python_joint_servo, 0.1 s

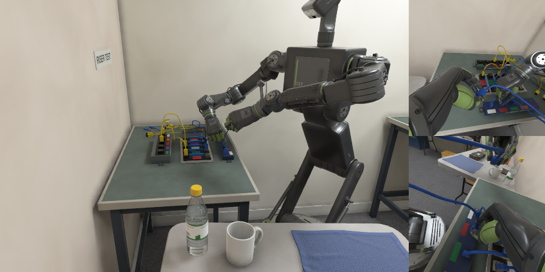R joints 12 50 -18 100 89 -76 -34, 375 -241 52, -29 20 -94, 54 84 1, 0, tips 16 38 124, 17 54 125, 7 45 63, -11 43 56, -22 42 51. L joints 90 25 -108 109 -140 27 -69, 430 -115 187, -24 -64 -73, -94 35 -1, 12, tips 15 -31 125, 24 -59 125, 6 -58 125, -10 -43 56, -22 -42 50. Torso joints 458. Base. Camera 1169 700 553, -55 -76 -35, -81 59 -1
right.servo_j([0.218, 0.865, -0.311, 1.751, 1.547, -1.326, -0.589])
right.gripper.move(0.000)
right.move_thumb(0.016, 0.038, 0.124)
right.move_index(0.017, 0.054, 0.125)
right.move_middle(0.007, 0.045, 0.063)
right.move_ring(-0.011, 0.043, 0.056)
right.move_little(-0.022, 0.042, 0.051)
left.servo_j([1.564, 0.431, -1.888, 1.895, -2.445, 0.465, -1.212])
left.gripper.move(0.012)
left.move_thumb(0.015, -0.031, 0.125)
left.move_index(0.024, -0.059, 0.125)
left.move_middle(0.006, -0.058, 0.125)
left.move_ring(-0.010, -0.043, 0.056)
left.move_little(-0.022, -0.042, 0.050)
torso.move(0.458)
base.move(0.000, 0.000, 0.000)

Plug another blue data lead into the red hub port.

right.servo_j([0.210, 0.857, -0.318, 1.731, 1.538, -1.319, -0.610])
right.move_thumb(0.021, 0.073, 0.105)
right.move_index(0.024, 0.019, 0.103)
right.move_middle(0.007, 0.045, 0.062)
right.move_little(-0.022, 0.042, 0.052)
left.servo_j([1.565, 0.429, -1.889, 1.893, -2.442, 0.464, -1.213])
left.gripper.move(0.000)
left.move_thumb(0.016, -0.045, 0.121)
left.move_index(0.023, -0.053, 0.123)
left.move_middle(0.006, -0.052, 0.122)
left.move_ring(-0.010, -0.043, 0.055)
left.move_little(-0.021, -0.041, 0.051)
